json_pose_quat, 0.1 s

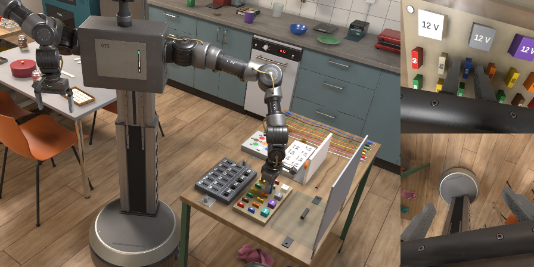R 378 -199 355, 0 0 -100, 0 -100 0, 110. L 335 677 16, 0 1 -100, 87 -50 -1, 22. Base. Camera 1693 430 1169, -83 -4 -55, -9 99 6
{"right": {"position": [0.378, -0.199, 0.355], "rotation": [0.000, 1.000, 0.000, 0.000], "gripper": 0.110}, "left": {"position": [0.335, 0.677, 0.016], "rotation": [0.004, -0.866, -0.500, -0.001], "gripper": 0.022}, "base": [0.000, 0.000, 0.000]}

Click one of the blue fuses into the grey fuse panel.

{"left": {"gripper": 0.000}}
